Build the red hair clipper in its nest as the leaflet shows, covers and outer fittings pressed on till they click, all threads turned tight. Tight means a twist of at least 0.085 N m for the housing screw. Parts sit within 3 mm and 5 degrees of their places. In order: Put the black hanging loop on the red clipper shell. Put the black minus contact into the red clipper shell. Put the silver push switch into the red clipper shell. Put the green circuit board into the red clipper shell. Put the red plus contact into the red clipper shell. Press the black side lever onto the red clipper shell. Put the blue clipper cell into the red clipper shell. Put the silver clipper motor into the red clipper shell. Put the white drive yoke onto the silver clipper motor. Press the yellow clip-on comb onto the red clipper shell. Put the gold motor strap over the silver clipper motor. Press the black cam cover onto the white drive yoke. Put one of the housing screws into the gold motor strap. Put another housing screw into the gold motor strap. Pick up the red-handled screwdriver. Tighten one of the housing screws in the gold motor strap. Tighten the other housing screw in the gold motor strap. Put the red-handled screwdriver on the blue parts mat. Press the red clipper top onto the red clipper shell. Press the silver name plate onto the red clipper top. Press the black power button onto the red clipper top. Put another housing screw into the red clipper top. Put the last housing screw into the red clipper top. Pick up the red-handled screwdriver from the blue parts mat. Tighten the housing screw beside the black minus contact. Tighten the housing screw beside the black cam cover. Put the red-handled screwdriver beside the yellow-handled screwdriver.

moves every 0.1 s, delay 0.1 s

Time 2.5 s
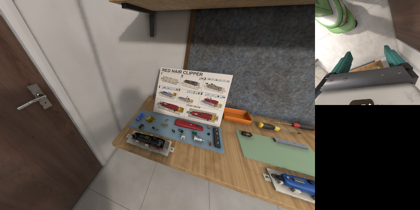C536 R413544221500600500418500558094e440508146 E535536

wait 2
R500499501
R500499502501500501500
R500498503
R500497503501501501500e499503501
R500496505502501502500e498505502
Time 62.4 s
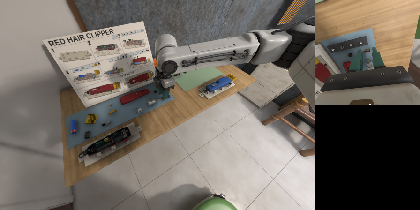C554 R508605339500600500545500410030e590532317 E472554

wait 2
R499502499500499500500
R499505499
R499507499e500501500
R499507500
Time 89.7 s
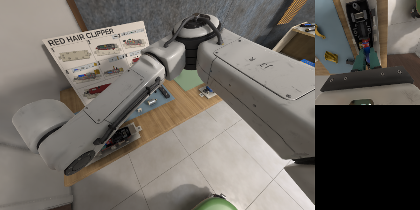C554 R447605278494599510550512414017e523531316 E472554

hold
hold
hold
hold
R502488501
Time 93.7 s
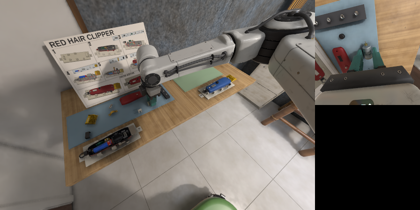C554 R493610332500600500549500413029e576530321 E472554

R500499499
R500500500500500500496
hold
R500500500500500500496
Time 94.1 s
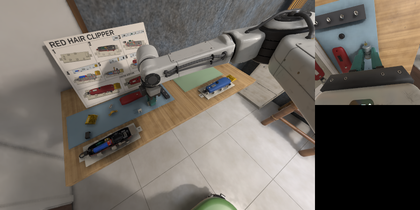C554 R493609332500600500549500413024e576530321 E472554

hold
R500500500500500501496
hold
hold
R500486500e500488501
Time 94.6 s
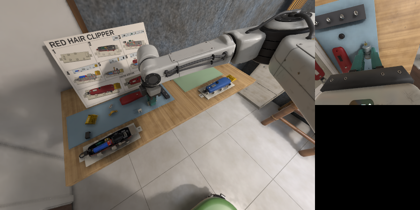C554 R493609332500600500549500413023e576531321 E472554

R499472498
R493466490
R485471479
R474481465e476487503
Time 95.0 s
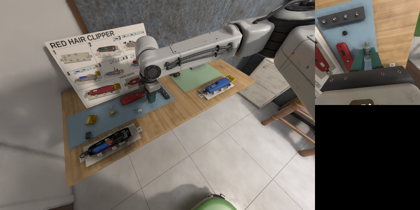C554 R492601330499600500549501413023e576525321 E472554

R466493454
R463499448
R463499447
R462500448e450502500
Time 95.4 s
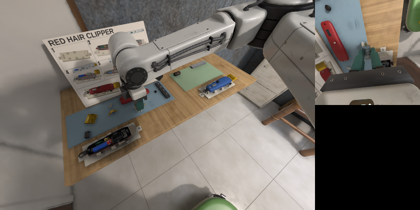C554 R479594312500600501549501413023e563521322 E472554

R463500449e448501497
R468504455e453504495
R475510464499500500500
R485517479
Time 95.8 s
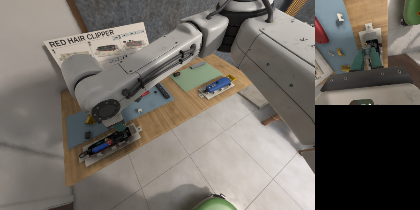C554 R463596291500600501549500413023e542523322 E472554

R495522492
R499515499
hold
hold
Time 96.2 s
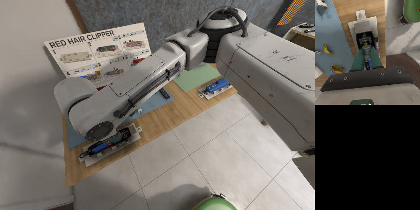C554 R459604286500600500549500413023e536529321 E472554

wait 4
R501501500
R502503500
R501503500
R500502500
